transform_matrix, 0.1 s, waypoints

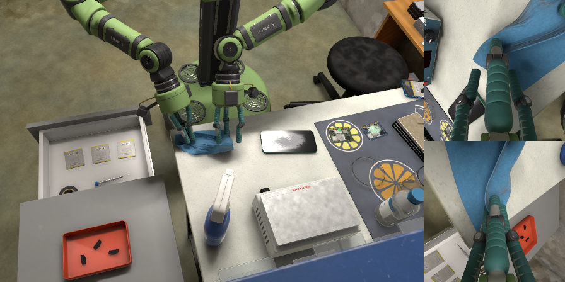R 551 -274 280, 63 22 -74, 70 26 67, 6. L 583 -173 299, 66 -11 -74, -51 -79 -33, 47. Camera 1010 -369 1051, -48 17 -86, 25 97 5
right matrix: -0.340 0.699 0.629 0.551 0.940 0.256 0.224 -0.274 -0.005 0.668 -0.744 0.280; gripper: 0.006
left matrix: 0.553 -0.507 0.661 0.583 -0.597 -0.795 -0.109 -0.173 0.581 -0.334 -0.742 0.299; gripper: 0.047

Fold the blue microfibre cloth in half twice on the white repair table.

right matrix: -0.341 0.707 0.619 0.551 0.940 0.257 0.224 -0.274 -0.001 0.658 -0.753 0.279; gripper: 0.001
left matrix: 0.545 -0.514 0.663 0.561 -0.603 -0.789 -0.117 -0.169 0.583 -0.336 -0.739 0.299; gripper: 0.048
